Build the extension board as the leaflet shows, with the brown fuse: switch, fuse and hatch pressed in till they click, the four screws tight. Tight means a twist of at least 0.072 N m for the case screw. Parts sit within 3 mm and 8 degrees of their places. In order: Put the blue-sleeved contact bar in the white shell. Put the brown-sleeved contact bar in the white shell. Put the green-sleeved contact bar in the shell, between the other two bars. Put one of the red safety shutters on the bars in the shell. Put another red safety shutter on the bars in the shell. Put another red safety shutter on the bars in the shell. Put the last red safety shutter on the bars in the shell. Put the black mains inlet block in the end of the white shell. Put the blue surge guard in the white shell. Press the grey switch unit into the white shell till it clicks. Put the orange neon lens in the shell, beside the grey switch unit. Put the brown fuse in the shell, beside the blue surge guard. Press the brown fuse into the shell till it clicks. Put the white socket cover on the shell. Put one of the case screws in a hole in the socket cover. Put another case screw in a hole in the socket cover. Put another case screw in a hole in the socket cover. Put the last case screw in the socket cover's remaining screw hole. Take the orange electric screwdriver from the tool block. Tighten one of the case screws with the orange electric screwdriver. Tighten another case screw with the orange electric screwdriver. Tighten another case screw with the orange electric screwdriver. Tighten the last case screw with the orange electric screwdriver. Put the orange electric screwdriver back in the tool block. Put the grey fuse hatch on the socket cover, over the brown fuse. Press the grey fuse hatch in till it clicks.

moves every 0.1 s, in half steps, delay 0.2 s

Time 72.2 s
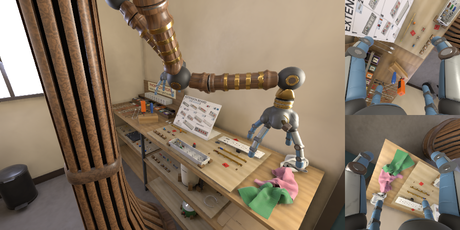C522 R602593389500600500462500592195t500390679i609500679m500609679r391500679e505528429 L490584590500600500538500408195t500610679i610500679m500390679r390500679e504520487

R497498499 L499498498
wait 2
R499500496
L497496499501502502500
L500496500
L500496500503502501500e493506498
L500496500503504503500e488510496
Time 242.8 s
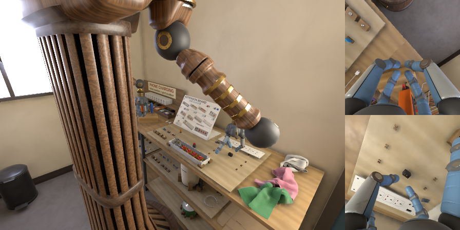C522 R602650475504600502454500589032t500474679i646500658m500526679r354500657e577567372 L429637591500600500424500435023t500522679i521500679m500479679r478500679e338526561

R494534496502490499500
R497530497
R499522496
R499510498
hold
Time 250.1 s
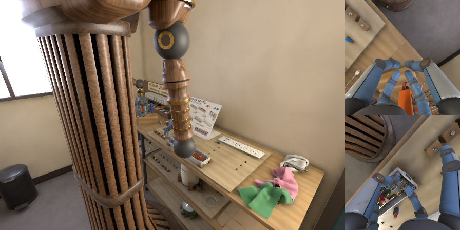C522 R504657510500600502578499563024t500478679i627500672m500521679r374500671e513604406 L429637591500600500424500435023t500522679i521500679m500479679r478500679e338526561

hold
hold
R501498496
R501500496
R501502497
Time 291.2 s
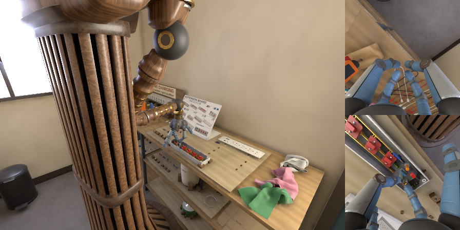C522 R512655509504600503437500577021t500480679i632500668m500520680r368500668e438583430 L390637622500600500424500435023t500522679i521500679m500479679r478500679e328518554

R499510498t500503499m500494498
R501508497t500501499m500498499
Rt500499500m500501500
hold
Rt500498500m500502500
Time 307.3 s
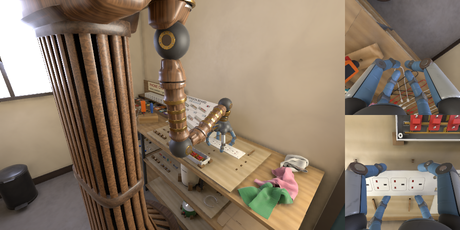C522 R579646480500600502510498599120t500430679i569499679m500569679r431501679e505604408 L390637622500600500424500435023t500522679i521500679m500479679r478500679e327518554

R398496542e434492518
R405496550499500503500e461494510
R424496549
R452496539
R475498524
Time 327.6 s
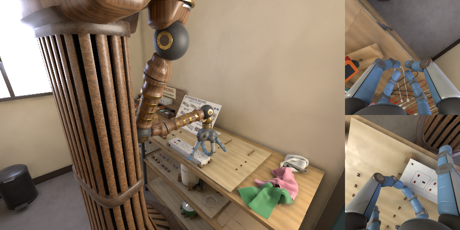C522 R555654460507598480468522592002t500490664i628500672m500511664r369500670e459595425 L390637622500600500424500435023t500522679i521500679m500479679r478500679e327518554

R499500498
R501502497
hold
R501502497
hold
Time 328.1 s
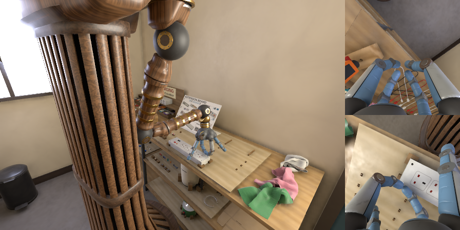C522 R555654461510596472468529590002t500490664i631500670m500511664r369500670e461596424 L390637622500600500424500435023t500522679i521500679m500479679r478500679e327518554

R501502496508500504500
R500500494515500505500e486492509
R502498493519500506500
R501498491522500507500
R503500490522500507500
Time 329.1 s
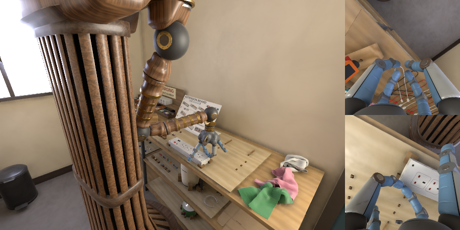C522 R556655460501600498467502594001t500489664i631500670m500510663r369500670e457594426 L390637622500600500424500435023t500522679i521500679m500479679r478500679e327518554

hold
hold
hold
R499500498
R499502498
hold
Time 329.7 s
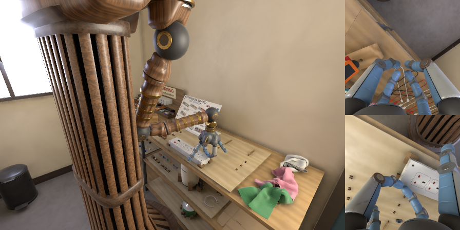C522 R556655459500600500467501594001t500490664i631500670m500511663r369500670e457594427 L390637622500600500424500435023t500522679i521500679m500479679r478500679e327518554

R499500498
hold
hold
R499500498
R499502498
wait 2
Rt500502499m500497498r499500500
Rt500501500i501500500m500499500
Rt500499500m500501500
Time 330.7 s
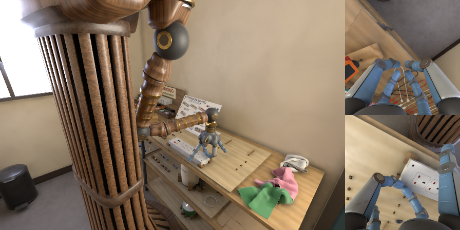C522 R556655459501600500467501594001t500490664i631500670m500511663r369500670e457594427 L390637622500600500424500435023t500522679i521500679m500479679r478500679e328518554

Rt500498500m500502500r500500501
Rt500497500i500500501m500503500r500500501
Rt500496500i500500501m500504500r501500501
Rt500495499i506500496m500505500r494500496
Rt500497499i509500493r489500492
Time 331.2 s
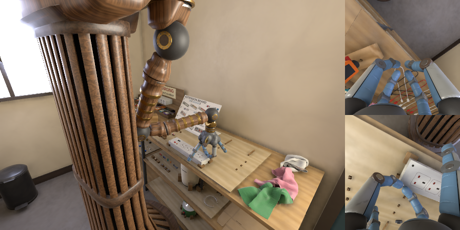C522 R556656459500600500467501594005t500488664i631500669m500512663r368500669e457594427 L390637622500600500424500435023t500522679i521500679m500479679r478500679e327518554

Rm500502500r493500494
Ri509500492r494500495
R501490497i509500492r493500494e500498506
R501476497i509500492e501498508
R488464509501502502500t500497500i508500493m500503500r495500496
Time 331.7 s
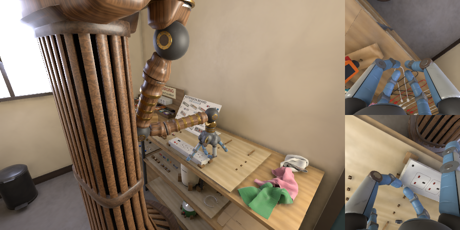C522 R556656459500600500467501594013t500484663i638500665m500516663r361500663e457594427 L390637622500600500424500435023t500522679i521500679m500479679r478500679e327518554

R470456528501504502500i505500496
R451464548500506500500i504500496e468482512
R438482563500510500500i501500499e455474516
R429496573500512500500i501500499e449470519
R429502575500512500500e451470518
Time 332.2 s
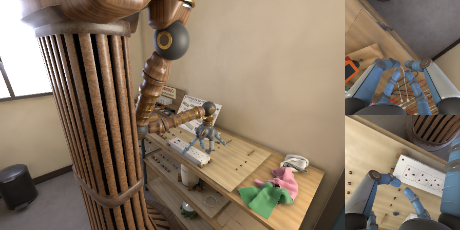C522 R550647465500600500469500595018t500481663i645500658m500519663r355500658e454591429 L390637622500600500424500435023t500522679i521500679m500479679r478500679e327518554

R431502572500512500500e453468517
R431504572502512499500e456468518
R429504573502512499500e457468518
R427504574500512500500e462466518
R427504574500512500500e465466521
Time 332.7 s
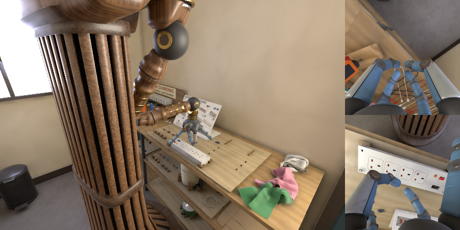C522 R530647486500600500481500598019t500481663i646500657m500519663r355500659e441583434 L390637622500600500424500435023t500522679i521500679m500479679r478500679e327518554

R429506573503512501500e468466522
R431504572503512501500e472468521
R429504573502512499500e474466522
R429506573502512499500e477468525
R429504573502512499500e480468527
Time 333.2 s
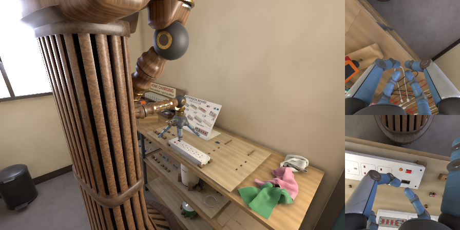C522 R510648507500600499493501600019t500481663i646500657m500519663r355500659e431574439 L390637622500600500424500435023t500522679i521500679m500479679r478500679e327518554

R429504573502512499500e483468530
R429506573502512499500
R430506570503512501500
R432506570503510501500
R443508559502508499500
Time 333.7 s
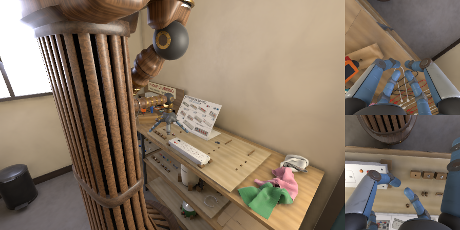C522 R490651528501600499505501600019t500481663i646500657m500519663r355500659e426565447 L390637622500600500424500435023t500522679i521500679m500479679r478500679e327518554

R459508540
R478506521503500501500
R491502505
R497500499
hold
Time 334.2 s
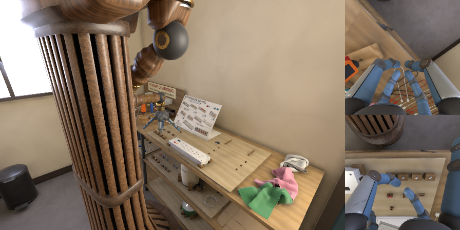C522 R477653542501600499511501599019t500481663i646500657m500519663r355500659e426561453 L390637622500600500424500435023t500522679i521500679m500479679r478500679e327518554

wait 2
R501498497
hold
R501496497
hold
R501498497
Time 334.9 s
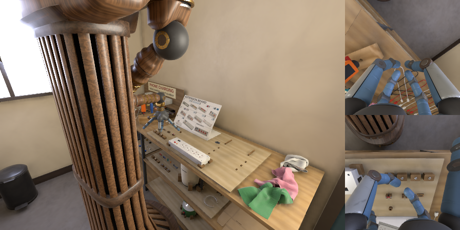C522 R476653542500600500511500599019t500481663i646500657m500519663r355500659e426561453 L390637622500600500424500435023t500522679i521500679m500479679r478500679e327518554

hold
R501502496
R497510492
R495522491
R495530493
R498530494
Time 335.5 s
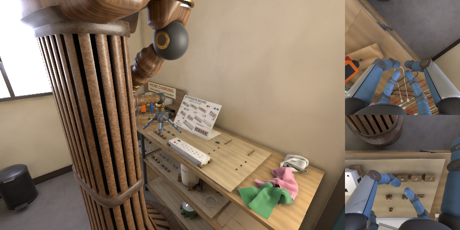C522 R476655542500600500511500599019t500481663i646500657m500519663r355500659e426561453 L390637622500600500424500435023t500522679i521500679m500479679r478500679e327518554

R501524496
R501516497
hold
R499502498
hold
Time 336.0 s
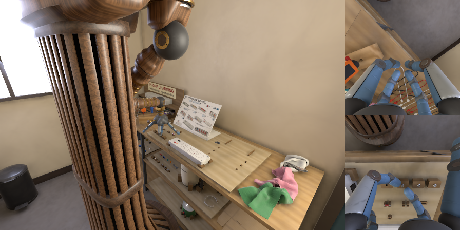C522 R476661541500600500511500599019t500481663i646500657m500519663r355500659e428564452 L390637622500600500424500435023t500522679i521500679m500479679r478500679e327518554

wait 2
R501498496
Rt500503500m500497500
Rt500505500m500494500
R501498497t500505500
Rt500506499m500494499
Rt500505499m500494499
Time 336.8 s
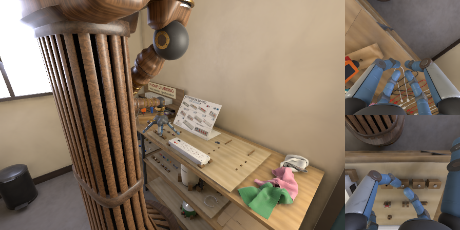C522 R476662541500600500511500599014t500483663i646500657m500517663r355500659e428564452 L390637622500600500424500435023t500522679i521500679m500479679r478500679e327518554

Rt500505500m500494500
Rt500504500m500495500
Rt500501499i499500500m500498498
Rt500503496i495500504m500495495r502500502
Ri492500506r506500505
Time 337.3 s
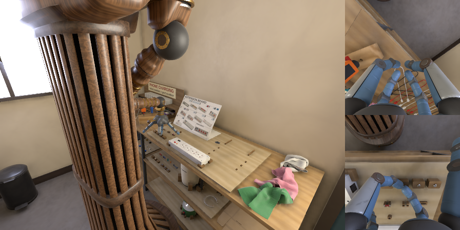C522 R476661541500600500511500599002t500489664i646500657m500511664r355500659e428564452 L390637622500600500424500435023t500522679i521500679m500479679r478500679e327518554

Rt500504497i492500506m500494496r509500507
Ri492500506r509500507
Ri492500506r508500506
R501492496i493500505r508500505
R501486497i492500505r507500504
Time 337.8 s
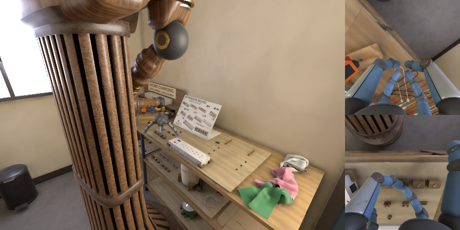C522 R476661541500600500511500599002t500489663i637500664m500511663r363500665e428564452 L390637622500600500424500435023t500522679i521500679m500479679r478500679e327518554

R499482498i492500505r505500503
R499480498i493500504r506500504
R499478498i494500504r507500504
R499478498i495500503r505500502
R499484498
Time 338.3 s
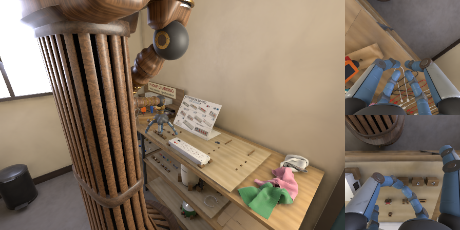C522 R476658541500600500511500599002t500489663i626500672m500511663r373500671e427563452 L390637622500600500424500435023t500522679i521500679m500479679r478500679e327518554

R501492497r501500500
R501496497
hold
hold
hold
